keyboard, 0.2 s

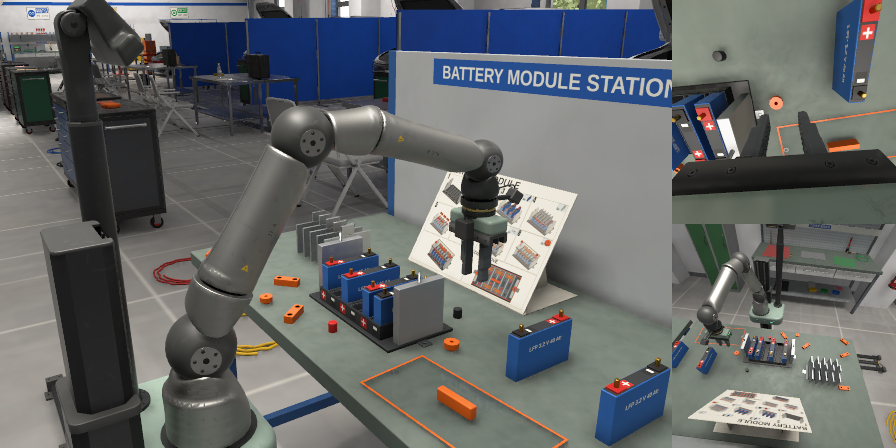R 265 462 1107, -1 100 0, 52 0 -85, 34. Base. Camera 634, -1 31 95, 100 2 0

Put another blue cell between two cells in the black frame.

> d39 f8 s26
